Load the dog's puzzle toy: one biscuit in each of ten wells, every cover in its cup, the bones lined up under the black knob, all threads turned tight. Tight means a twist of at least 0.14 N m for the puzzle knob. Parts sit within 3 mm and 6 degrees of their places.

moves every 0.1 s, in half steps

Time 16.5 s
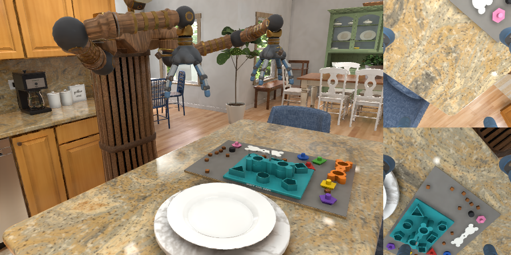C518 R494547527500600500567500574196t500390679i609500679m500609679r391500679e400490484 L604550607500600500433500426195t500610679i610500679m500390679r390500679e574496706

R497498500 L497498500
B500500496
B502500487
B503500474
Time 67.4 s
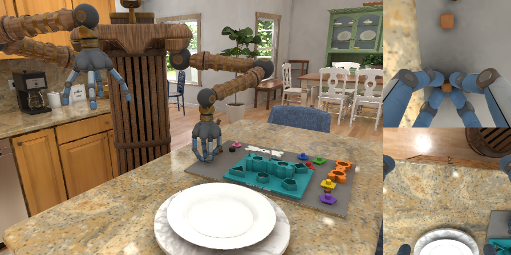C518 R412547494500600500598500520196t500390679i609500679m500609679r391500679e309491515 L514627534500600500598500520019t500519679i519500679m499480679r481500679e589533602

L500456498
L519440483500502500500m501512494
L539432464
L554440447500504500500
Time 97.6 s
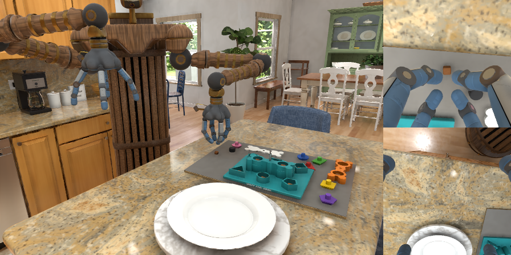C518 R420547493500600500597500525196t500390679i609500679m500609679r391500679e316490510 L527613554500600500473500596028t500524679i523500679m500476679r477500679e594528632

L501500502
hold
hold
L498500501
hold
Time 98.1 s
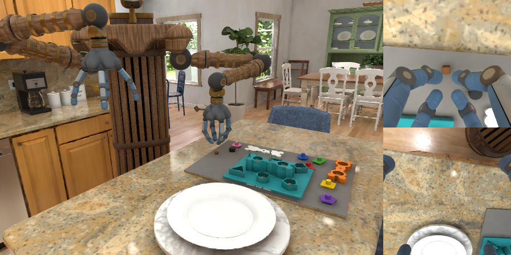C518 R420547493500600500597500525196t500390679i609500679m500609679r391500679e316490510 L528613554500600500473500596028t500524679i523500679m500476679r477500679e594528633

L496508501500498500500
L496532501500494500500e496518489
L496552499500492500500
L496558499
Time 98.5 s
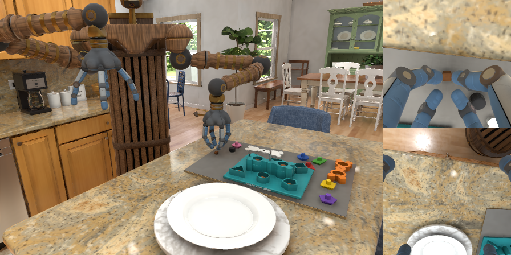C518 R420547493500600500597500525196t500390679i609500679m500609679r391500679e316490510 L527621554500600500469499595028t500524679i523500679m500476679r477500679e594532632

L496552501
L497532503
L498512501t500495500i495500500m500506500r505500500
L498504501t500494500i494500500r506500500
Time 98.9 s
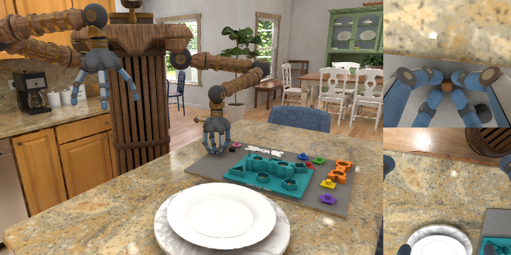C518 R420547494500600500597500525196t500390679i609500679m500609679r391500679e316490510 L528627554500600500469500595023t500521679i522500680m500478680r478500680e593537632

Lt500494499i494500499m500506499r506500499
Lt500498499i497500498m500504498r503500498
Lt500496497i493500496m500508496r507500496
Lt500493496i488500494m500513494r511500494
Lt500491495i487500493m500514492r513500493
